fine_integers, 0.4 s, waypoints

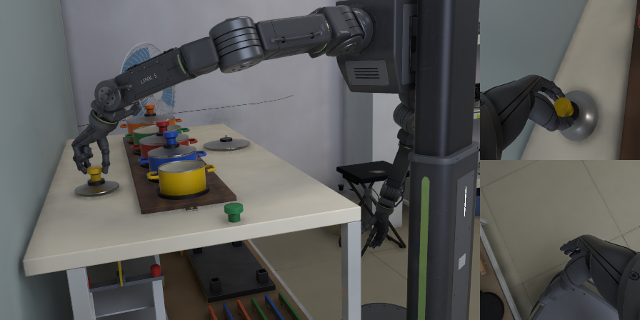R 276 -276 442, 27 72 -64, 10 -68 -73, 81, tips 13 -10 103, 18 89 104, 3 90 105, -11 90 102, -24 88 86. L 441 681 905, -3 -1 -100, -93 -36 3, 38, tips 13 -14 105, 20 -64 105, 4 -65 105, -8 -34 49, -18 -34 44. Base. Camera -590 1228 1177, 69 -69 -24, -72 -70 -6
27565,-27596,44172,-22853,257,-3633,8060,1254,-1039,10328,1775,8904,10425,331,8966,10527,-1055,8995,10216,-2367,8787,8575,44126,68079,90468,25770,-17615,-276,3783,1270,-1437,10460,1987,-6419,10532,444,-6541,10494,-797,-3434,4868,-1818,-3428,4406,0,0,0

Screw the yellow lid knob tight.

27569,-27614,44146,-22844,256,-3638,8060,1252,-1034,10329,1776,8898,10428,329,8961,10528,-1056,8989,10218,-2367,8783,8577,44369,68269,90690,30804,-5775,-68,4223,1306,-1170,10456,1985,-6646,10528,544,-6682,10495,-896,-3429,5348,-1793,-3266,4760,4,-5,1
